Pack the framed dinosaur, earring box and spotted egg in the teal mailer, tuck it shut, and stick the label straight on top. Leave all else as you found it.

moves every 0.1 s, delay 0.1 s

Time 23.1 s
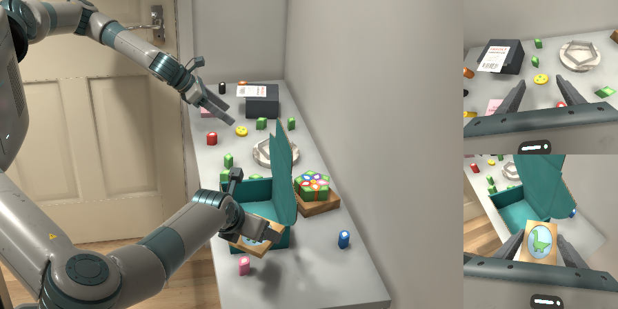C534 R512719498536572560586500449084e444650388 L496731645571569513518500402079e379661680

R487496545500474500500
R491500548500475500500
R494503551500475500500
R496507555501475500500
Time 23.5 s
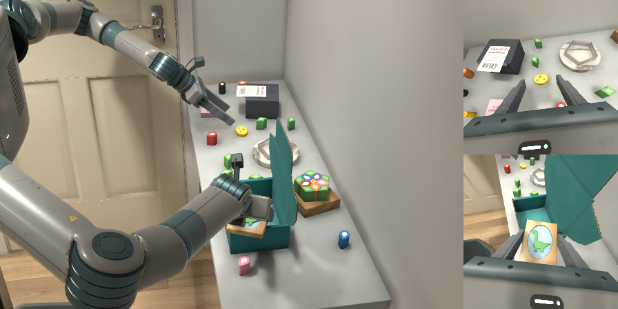C534 R508718512517572567597500476084e452649398 L496731645571569513518500402079e379662680

R499510556501475500500
R500511552501479499500
R501510543500483499500
R501506527500489499500
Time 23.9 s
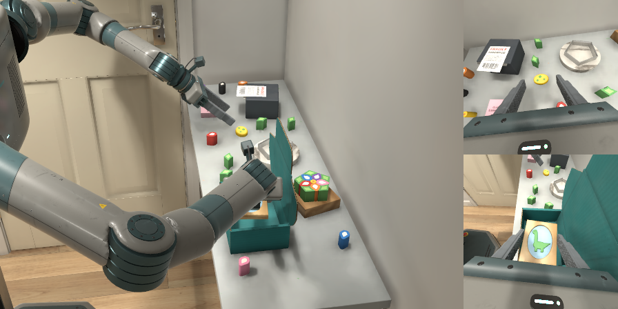C534 R508722531497572569600501504084e461656416 L496731645571570513519500402079e379661680

R500502513
hold
hold
hold
